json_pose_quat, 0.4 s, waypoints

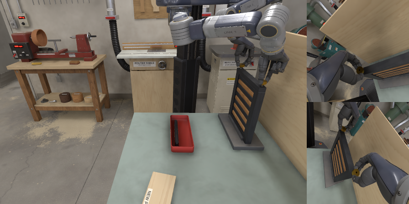R 572 -148 320, 0 0 -100, -31 95 0, 19, tips 16 27 124, 24 60 126, 7 62 125, -10 43 56, -22 42 51. L 381 -38 318, -1 0 -100, -30 -95 0, 19, tips 16 -28 124, 24 -62 126, 6 -61 125, -10 -42 56, -22 -42 51. Base. Camera 973 -790 578, -80 37 -47, 44 90 -3
{"right": {"position": [0.572, -0.148, 0.320], "rotation": [0.002, -0.157, 0.988, 0.002], "gripper": 0.019, "thumb": [0.016, 0.027, 0.124], "index": [0.024, 0.060, 0.126], "middle": [0.007, 0.062, 0.125], "ring": [-0.010, 0.043, 0.056], "little": [-0.022, 0.042, 0.051]}, "left": {"position": [0.381, -0.038, 0.318], "rotation": [0.002, -0.989, 0.150, 0.004], "gripper": 0.019, "thumb": [0.016, -0.028, 0.124], "index": [0.024, -0.062, 0.126], "middle": [0.006, -0.061, 0.125], "ring": [-0.010, -0.042, 0.056], "little": [-0.022, -0.042, 0.051]}, "base": [0.000, 0.000, 0.000]}

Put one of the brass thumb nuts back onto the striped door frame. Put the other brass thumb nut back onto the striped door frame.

{"right": {"position": [0.571, -0.148, 0.318], "gripper": 0.004, "thumb": [0.017, 0.048, 0.118], "index": [0.022, 0.050, 0.122], "middle": [0.006, 0.052, 0.121], "little": [-0.021, 0.042, 0.051]}, "left": {"position": [0.379, -0.038, 0.318], "gripper": 0.004, "thumb": [0.018, -0.049, 0.117], "index": [0.022, -0.051, 0.122], "middle": [0.006, -0.053, 0.122], "ring": [-0.010, -0.043, 0.056], "little": [-0.021, -0.042, 0.051]}}
